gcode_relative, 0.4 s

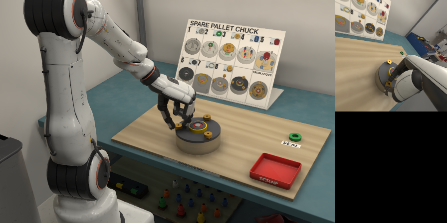R 521 20 88, -1 0 -100, 63 -77 0, 8, tips 23 45 176, 22 86 177, 10 64 89, -15 61 79, -31 59 72. Base. Camera -450 -595 776, 72 49 -49, 53 -85 -6

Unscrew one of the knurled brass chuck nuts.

G91 G1 X-0.4 Y-0.6 Z0.2 A-0.1 B0.1 C26.8 S0.0
